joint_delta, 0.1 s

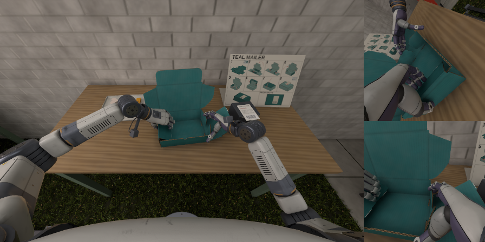R joints 8 27 -14 117 42 -61 39, 519 -118 846, 6 64 -76, 100 -1 7, 96, tips 15 -28 113, 22 122 113, 4 125 112, -12 120 113, -29 115 94. L joints 52 43 -63 104 74 -57 -41, 531 96 836, 28 2 -96, -6 100 0, 47, tips 15 -18 125, 20 -82 125, 3 -78 124, -12 -76 122, -28 -78 109. Torso joints 658. Base. Head 0 50. Camera 127 0 1366, 64 0 -76, 0 -100 0

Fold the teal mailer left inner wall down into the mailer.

R511504497491518491495500t500501501i499500500m501498501r500500500l500501499 L500499500499500500499498t500499499i500501500m500500500r500500500l500500500 B500500500
